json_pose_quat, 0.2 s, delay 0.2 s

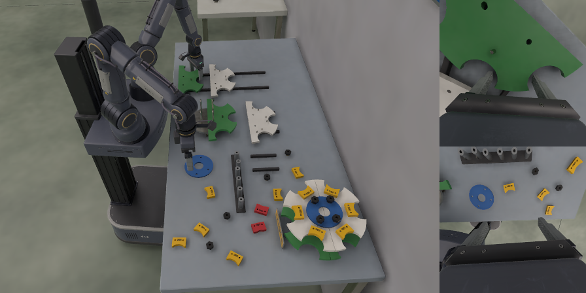R 362 -376 1094, 0 0 -100, 19 -98 0, 110. L 265 452 843, 0 0 -100, -61 79 0, 86. Base. Camera 550 -1182 2036, -6 67 -74, 100 8 -1
{"right": {"position": [0.362, -0.376, 1.094], "rotation": [0.002, -0.996, -0.095, 0.001], "gripper": 0.110}, "left": {"position": [0.265, 0.452, 0.843], "rotation": [0.000, 0.322, -0.947, 0.002], "gripper": 0.086}, "base": [0.000, 0.000, 0.000]}

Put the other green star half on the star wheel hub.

{"left": {"gripper": 0.054}}
